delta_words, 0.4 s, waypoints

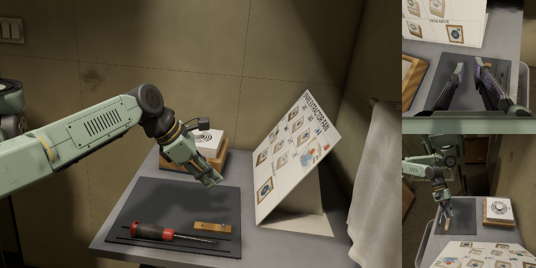R 49 388 673, 64 74 19, 10 16 -98, 21. Base. Camera 522, 3 39 92, 100 -7 0

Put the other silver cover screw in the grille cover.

R right 2 down 3 near 56 tipnear 8 ccw 10 tipright 8 B500500500
